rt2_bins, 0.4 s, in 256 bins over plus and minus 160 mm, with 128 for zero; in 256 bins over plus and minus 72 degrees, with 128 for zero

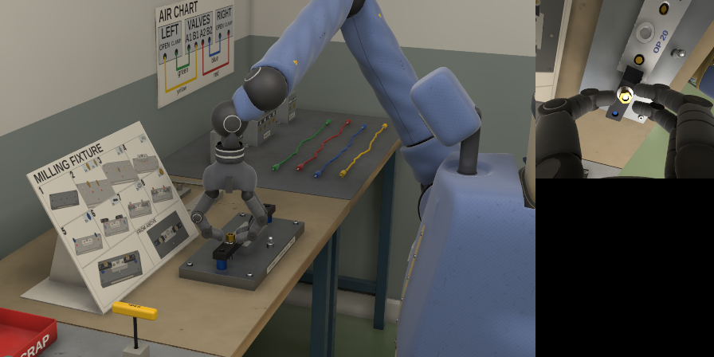R 536 174 72, 0 0 -100, -98 -21 0, 25, tips 0 -24 159, 15 23 160, -15 23 160. Base. Camera 134 1724 766, 19 -92 -33, -98 -21 2

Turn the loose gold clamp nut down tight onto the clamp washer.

0 128 129 129 128 128 207 213 128 128 128 128 128 128 128 128 128 128 128 128
